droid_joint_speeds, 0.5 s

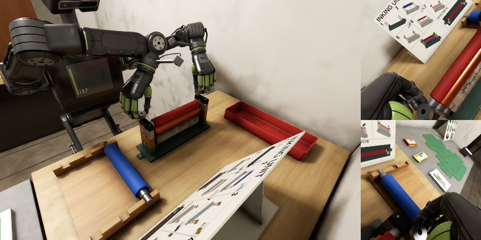R joints 123 -9 -103 74 -73 115 -33, 431 38 986, 0 0 -100, 29 -96 0, 24, tips 16 28 124, 21 67 125, 4 66 125, -12 63 122, -28 66 109. L joints 142 75 -119 115 99 -69 19, 431 309 992, -1 0 -100, -93 36 1, 23, tips 15 -30 124, 21 -69 126, 4 -67 125, -12 -64 122, -28 -66 109. Torso joints 284. Base. Camera 867 -193 1321, -59 55 -60, 67 75 3

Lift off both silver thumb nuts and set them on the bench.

[0.03, 0.50, 0.19, 0.85, -0.63, -0.67, -1.22, 0.96, 0.012, 0.076, -0.050, -0.002, -0.053, -0.027, 0.002, -0.030, -0.011, 0.000, -0.004, 0.000, 0.000, -0.004, 0.000, 0.00, -0.50, -0.05, 0.19, -0.56, -0.70, 2.22, 0.97, 0.011, -0.066, -0.041, -0.001, 0.044, -0.019, 0.001, 0.024, -0.009, 0.000, 0.005, 0.000, 0.000, 0.004, 0.000, -0.001, 0.000, 0.000, 0.002]
